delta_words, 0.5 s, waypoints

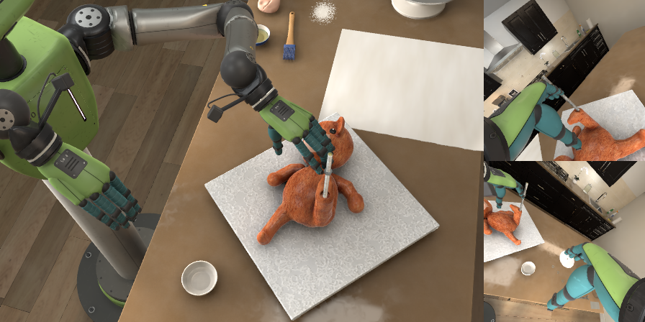R -293 761 417, 0 100 0, 88 0 -48, 96, tips 15 -12 123, 21 106 124, 4 106 125, -13 107 122, -28 104 102. L 49 901 566, 26 94 -23, -70 34 63, 96, tips 15 12 123, 18 -103 125, 1 -104 126, -12 -107 122, -28 -104 102. Camera 1183, -7 84 53, 100 8 0

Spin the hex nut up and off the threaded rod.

R near 3 tipaway 0 L right 9 down 1 away 16 cw 1t500500500i503497500m502497499r500500500l500500500
